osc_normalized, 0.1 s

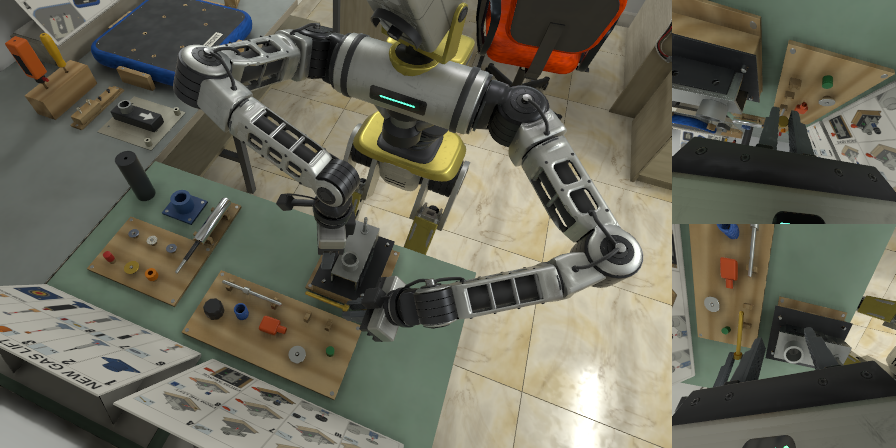R 380 -21 925, 5 -7 -100, -86 -50 -1, 56. L 451 73 865, 5 -68 -73, 100 8 0, 14. Base. Camera 766 188 1665, -51 -25 -83, -45 89 1

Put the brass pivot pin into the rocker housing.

[0.044, -0.054, 0.006, -0.033, -0.011, 0.116, -0.01, -0.110, 0.094, 0.026, 0.000, 0.000, 0.000, 1.00, 0.000, 0.000, 0.000]
